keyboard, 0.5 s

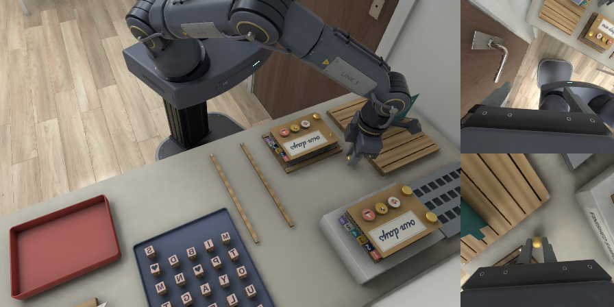R 324 639 456, -1 100 1, -13 1 -99, 20. L 301 312 882, 0 100 0, -70 0 -71, 110. Base. Camera 668, 0 81 59, 100 -1 0

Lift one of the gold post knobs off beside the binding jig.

R> f10 x8
